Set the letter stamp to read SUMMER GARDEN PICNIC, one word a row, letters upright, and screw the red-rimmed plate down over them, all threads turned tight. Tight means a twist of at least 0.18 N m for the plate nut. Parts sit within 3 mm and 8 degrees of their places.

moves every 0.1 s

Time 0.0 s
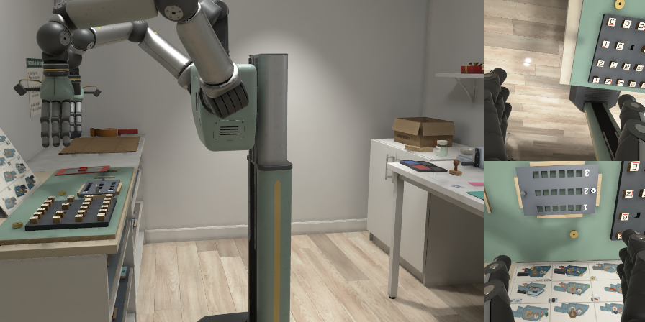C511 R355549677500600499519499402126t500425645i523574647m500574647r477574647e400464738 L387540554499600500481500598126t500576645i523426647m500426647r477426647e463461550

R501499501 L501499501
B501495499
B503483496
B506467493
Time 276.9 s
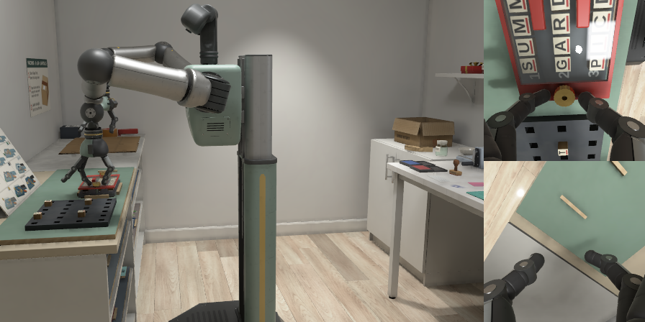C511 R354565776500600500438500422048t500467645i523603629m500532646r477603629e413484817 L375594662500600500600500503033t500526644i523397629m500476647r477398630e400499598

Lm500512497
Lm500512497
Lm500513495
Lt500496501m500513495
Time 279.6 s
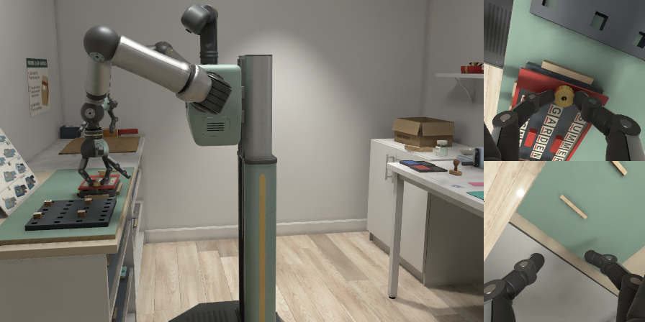C511 R354565776500600500438500422048t500467645i523603629m500532646r477603629e413484817 L375594662500600500406500467019t500519645i523396628m500482646r477396628e403482605

L501499498500556499500
L502499498500555500500e503488510
L502499498500555500500
L501499498500555499500
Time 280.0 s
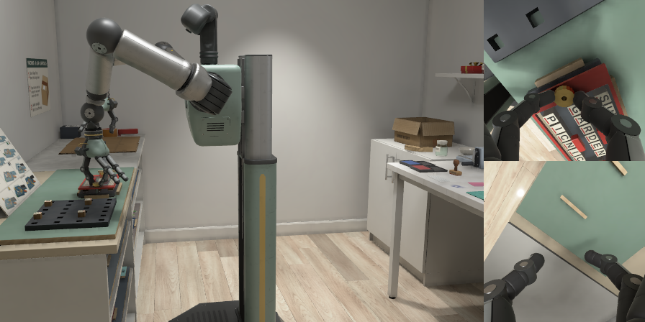C511 R354565776500600500438500422048t500467645i523603629m500532646r477603629e413484817 L375594662500600500412500548019t500519645i523396628m500482646r477396628e405477609

L501499498500556499500e498504498
L501499498501556500500
L501499498501555500500
L501498498500556500500e500500500
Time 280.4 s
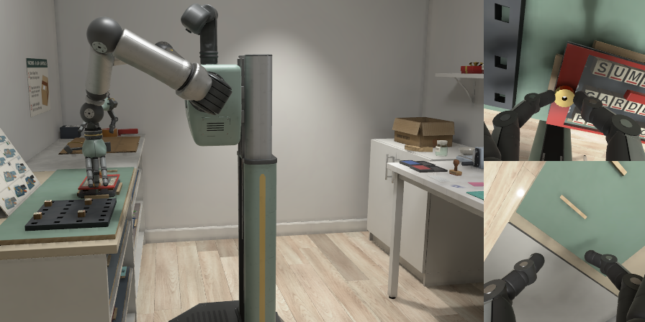C511 R354565775500600500438500422048t500467645i523603629m500532646r477603629e413484817 L375594662500600500476500597019t500520645i523396628m500483646r477396628e405477609

L501499498500556500500
L501499498500556499500e498504499
L501498498500556500500
L501499499501555500500
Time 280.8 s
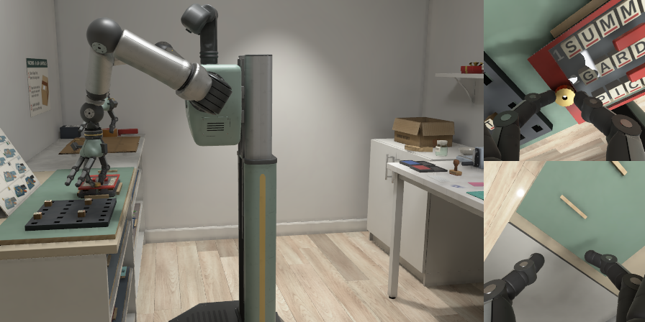C511 R354565776500600500438500422048t500467645i523603629m500532646r477603629e413484817 L375594662500600500556500583019t500520645i523396628m500483646r477396628e405477609

L501499499500553500500
L501498498500541500500
L501498498500527500500
L501499498500520500500
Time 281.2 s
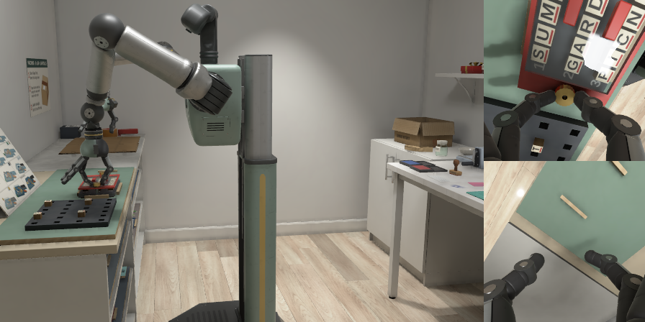C511 R354565776500600500438500422048t500467645i523603629m500532646r477603629e413484817 L375594662500600500594500534019t500520645i523396628m500483646r477396628e406474611

L501499498500518500500e503491511
L501499499500518500500e507479525
L501499499500516500500e513467544
L501498498500510500500e511475537
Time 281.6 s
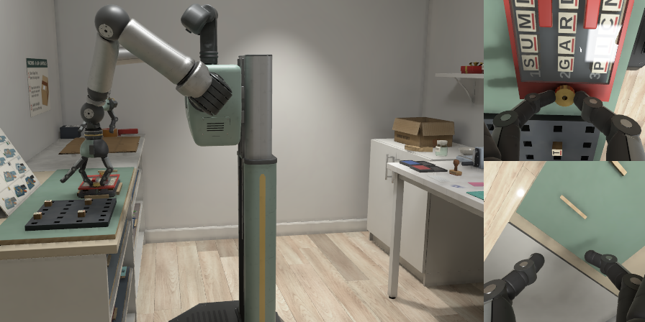C511 R354565775500600500438500422048t500467645i523603629m500532646r477603629e413484817 L375594662500600500600500508019t500520645i523396628m500483646r477396628e409466622

hold
hold
hold
L501498498500498500500t500500499m500509497r500499499
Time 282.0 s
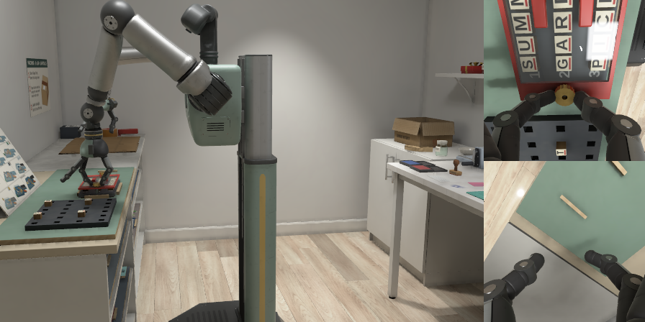C511 R354565775500600500438500422048t500467645i523603629m500532646r477603629e413484817 L375594662500600500600500505019t500520645i523396628m500483646r477396628e410463625

L501498498500496500500t500500499m500503499
L501499498500494500500t500500499m500499500r500499500
L502499499500489500500t500499500e496507491
L502499500500473500500t500499500m500499500e490519474
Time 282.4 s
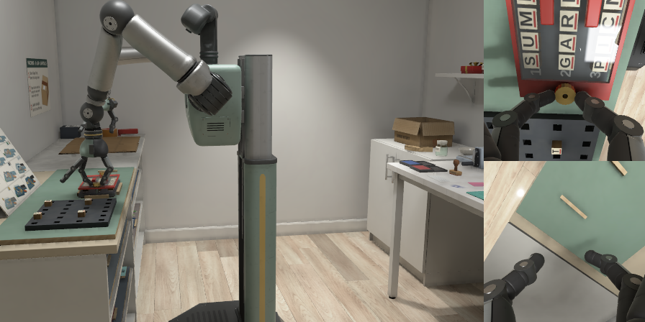C511 R354565776500600500438500422048t500467645i523603629m500532646r477603629e413484817 L375594662500600500599500515022t500521645i523396628m500481646r477397628e410464623

L501500500500455500500t500501500m500499500r500499500e486530463
L501500499500447501500t500503500m500497500e487535464
L501499500500446501500t500506500m500494500r500500501
L501499500499445501500t500505500i500501501m500495500r500501501
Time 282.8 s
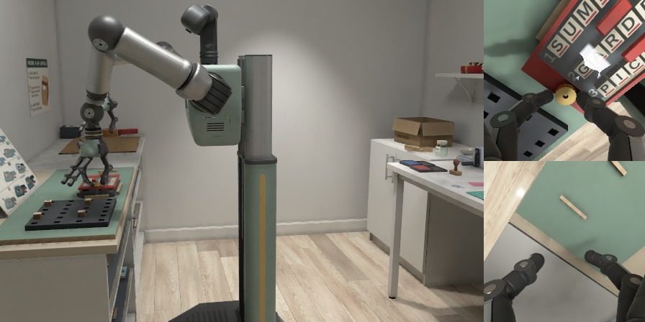C511 R354565775500600500438500422048t500467645i523603629m500532646r477603629e413484817 L375594661500600501563500578028t500524645i523396628m500478646r477396627e405476609

L501499500499445500500
L501499500500445501500t500501500
L501499500500445501500r500498498
L502500499500445500500
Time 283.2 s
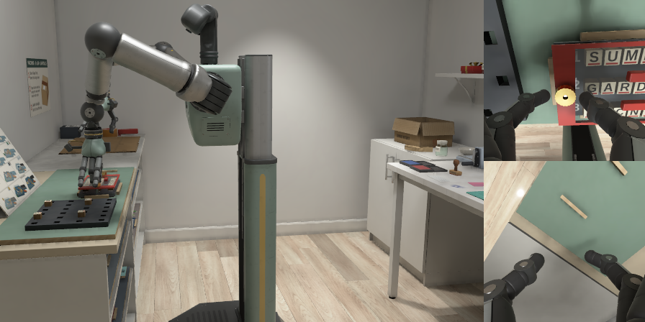C511 R354565776500600500438500422048t500467645i523603629m500532646r477603629e413484817 L375594662500600500487500599034t500527645i523397629m500475646r477400631e404482605

L501499499500444500500
L501499500499445501500e497509495
L501499500499446501500
L501499500500445501500
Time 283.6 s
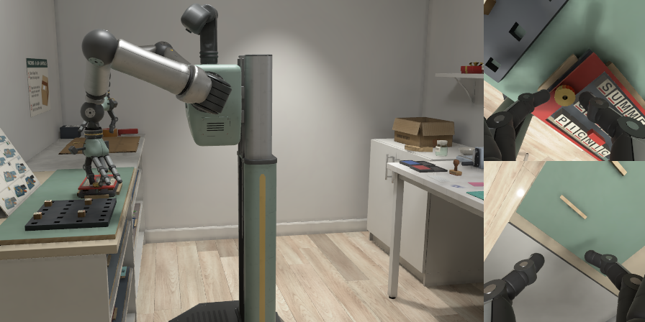C511 R354565776500600500438500422048t500467645i523603629m500532646r477603629e413484817 L375593662500600500418500557034t500527645i523397629m500475646r477399631e403486602

L501500499500449500500e498509496
L501499499500468500500
L501499500500488500500
hold
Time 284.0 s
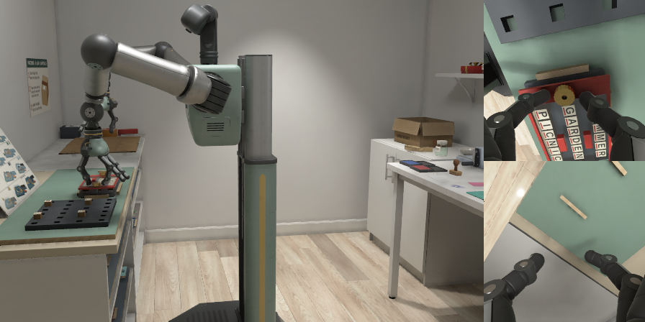C511 R354565775500600500438500422048t500467645i523603629m500532646r477603629e413484817 L375593662500600500401500511034t500527645i523397629m500475646r477399631e402489601

hold
L501501499
L501502499
hold
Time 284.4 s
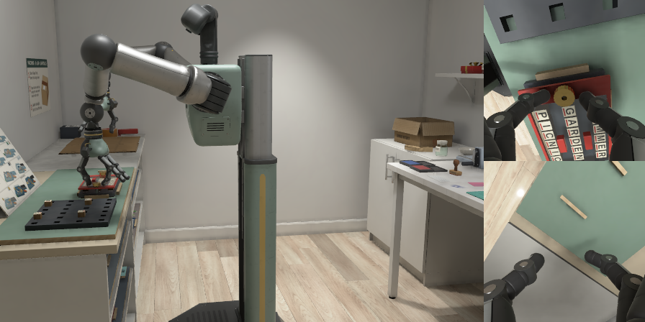C511 R354565776500600500438500422048t500467645i523603629m500532646r477603629e413484817 L375594662500600500401500511034t500527645i523397629m500475646r477399631e402489601

hold
L502500500
hold
Lt500497500m500501501r500498498
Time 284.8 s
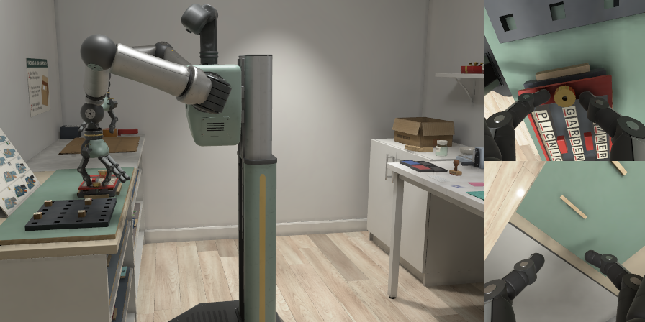C511 R354565776500600500438500422048t500467645i523603629m500532646r477603629e413484817 L375594662500600500401500511034t500527645i523397629m500475646r477399631e402489601

Lt500494500m500504501
Lm500504500
Lt500494500m500506500r500498498
Lt500494500m500506500
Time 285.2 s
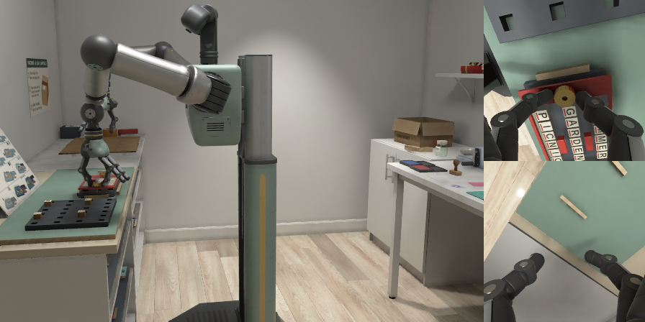C511 R354565776500600500438500422048t500467645i523603629m500532646r477603629e413484817 L375594662500600500401500511024t500522645i523397629m500480647r477400631e402489601

L501499499t500499500m500505500
Lt500498499m500502499
Lt500489496i500503503m500515494r500499499
Lt500480492i500506505m500527487r500502502
Lt500474488i500506505m500535481r500505504
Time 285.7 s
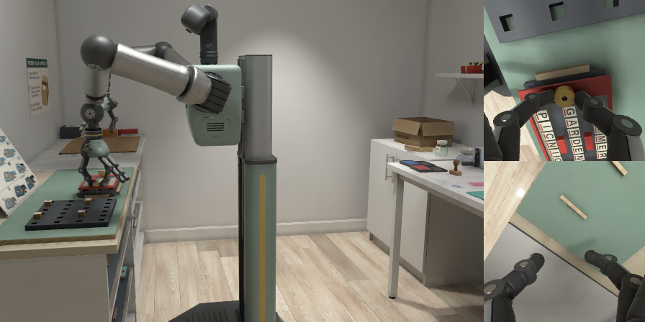C511 R354565776500600500438500422048t500467645i523603629m500532646r477603629e413484817 L375594662500600500401500511020t500520645i523399631m500483646r477401633e402489601

L501499499i500506505r500507505
Li500506505r500507505
Li500506505r500507505
Li500507505r500507504
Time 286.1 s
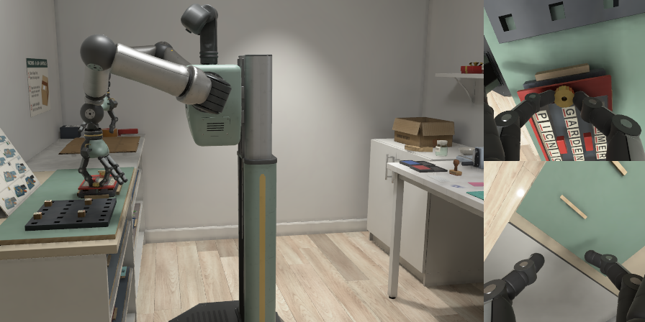C511 R354565776500600500438500422048t500467645i523603629m500532646r477603629e413484817 L375594662500600500401500511018t500519645i523406637m500483646r477409638e402489601

hold
Lr500504503
Li500502501r500506503
hold
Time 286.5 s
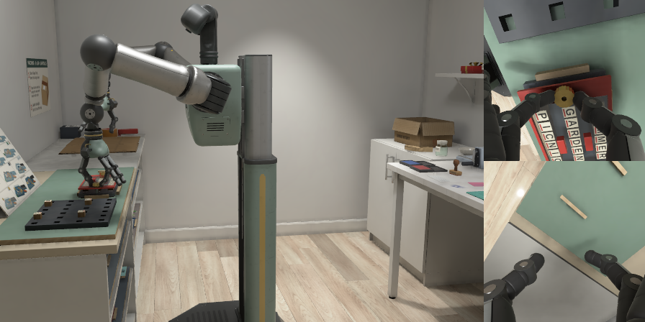C511 R354565776500600500438500422048t500467645i523603629m500532646r477603629e413484817 L375594662500600500401500511018t500519645i523411640m500483646r477415642e402489601

Li500502501r500501500
L502498499i500503502r500501500
Li500504502r500503501
L501498499
hold
Li500489493r500487492
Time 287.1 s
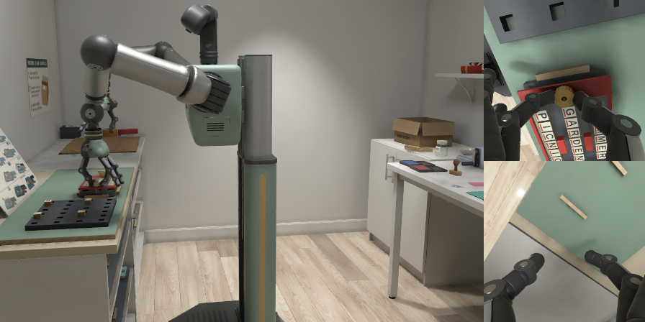C511 R354565776500600500438500422048t500467645i523603629m500532646r477603629e413484817 L375594662500600500401500511018t500519645i523417643m500483646r477421645e402489601

Li500487491
Li500487491r500487492
Li500489492r500487491
Li500491492
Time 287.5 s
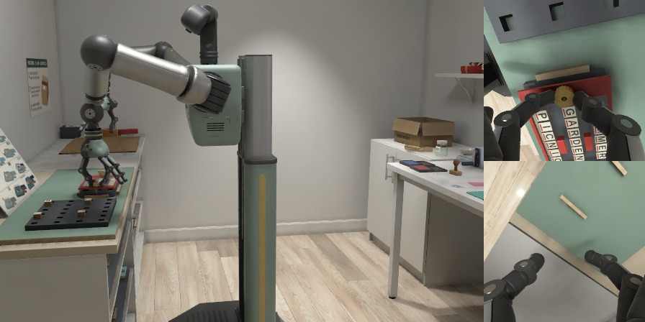C511 R354565776500600500438500422048t500467645i523603629m500532646r477603629e413484817 L375594662500600500401500511018t500519645i523402633m500483646r477406636e402489601

Lr500492494
Li500497497r500494495
hold
hold
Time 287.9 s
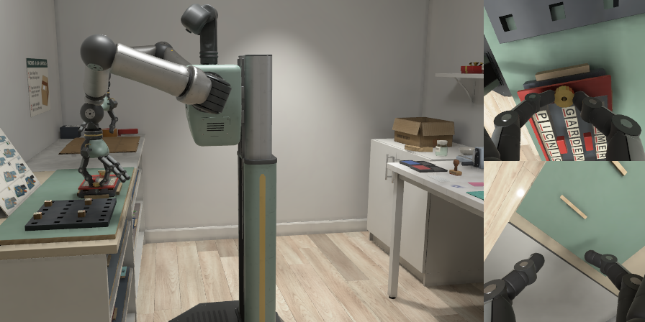C511 R354565776500600500438500422048t500467645i523603629m500532646r477603629e413484817 L375594662500600500401500511018t500519645i523397628m500483646r477397629e402489601

hold
L501498499500516500500
L501498499500531500500
L501499499500537500500
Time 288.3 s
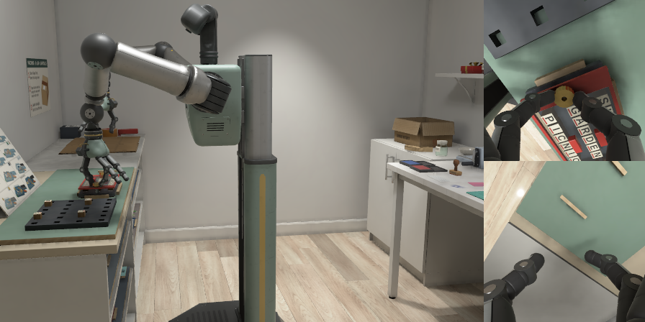C511 R354565776500600500438500422048t500467645i523603629m500532646r477603629e413484817 L375594662500600500408500540018t500519645i523397628m500483646r477397628e402488602

L502499499501537500500
L502498499501530500500
L501498499500523500500e501493504
L501498499500520500500
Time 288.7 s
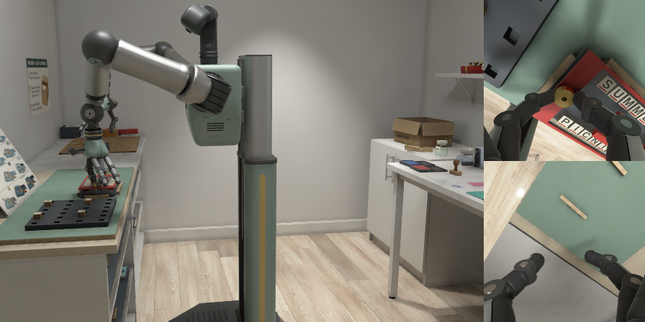C511 R354565775500600500438500422048t500467645i523603629m500532646r477603629e413484817 L375594662500600500433500574018t500519645i523397628m500483646r477397628e403486603

L501498499500519500500
L501498498500519500500
L501498498500519500500
L502498499500519500500
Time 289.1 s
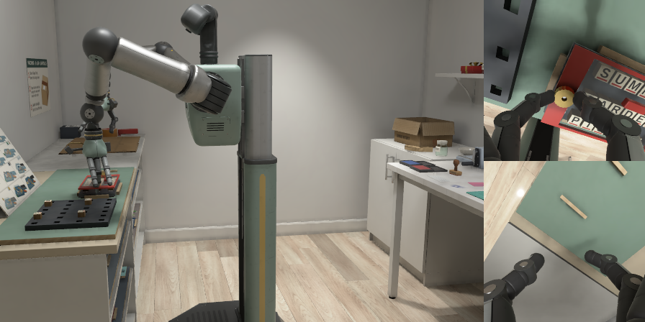C511 R354565776500600500438500422048t500467645i523603629m500532646r477603629e413484817 L375594662500600500457500590018t500519645i523397628m500483646r477397628e403484604

L502498499500519500500
L501498498501519500500
L501499498501519500500e502494503
L501499498500519500500
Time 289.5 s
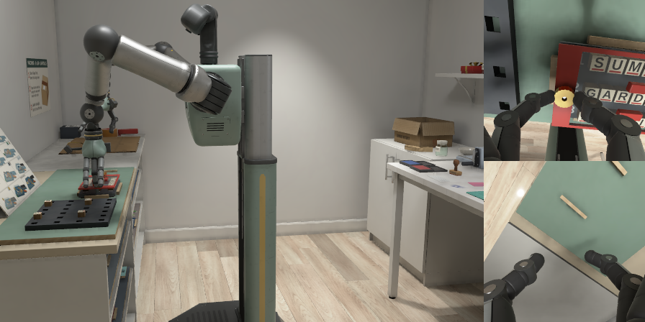C511 R354565776500600500438500422048t500467645i523603629m500532646r477603629e413484817 L375594662500600500484500599019t500519645i523397628m500483646r477397628e403483605

L502498498500519500500
L502498498500514500500
L501498498500509500500
L501499499500498500500
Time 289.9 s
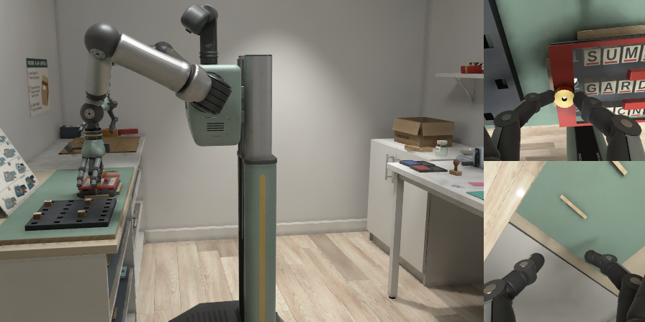C511 R354565776500600500438500422048t500467645i523603629m500532646r477603629e413484817 L375594662500600500501500600019t500519645i523397628m500483646r477397628e404481606

hold
hold
hold
hold
L502499499500506500500
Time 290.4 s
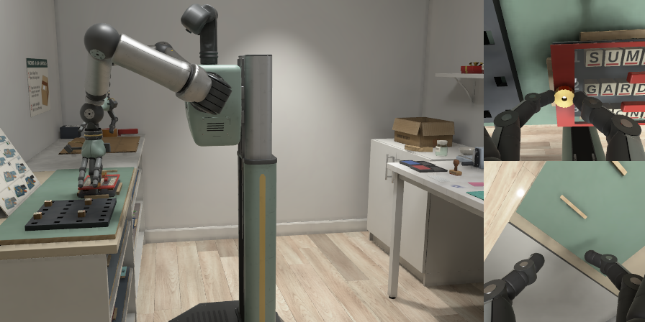C511 R354565776500600500438500422048t500467645i523603629m500532646r477603629e413484817 L375594662500600500498500600019t500519645i523397628m500483646r477397628e404482606

L502499499500510500500
L502499499500507500500
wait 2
Lt500487495m500519492
L502498499t500501500m500501500
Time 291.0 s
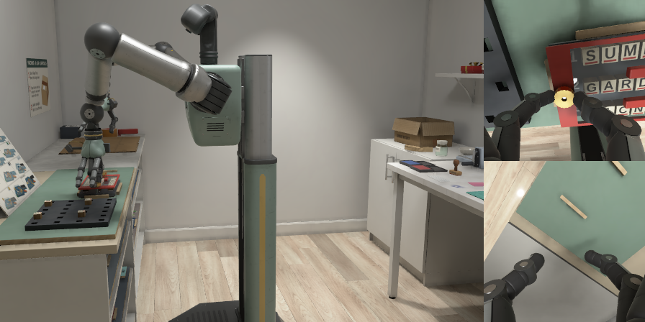C511 R354565776500600500438500422048t500467645i523603629m500532646r477603629e413484817 L375594662500600500505500600019t500519645i523397628m500482646r477397628e404481607

Lm500499500
hold
L501498499501501500500t500500499
L501497499m500499500
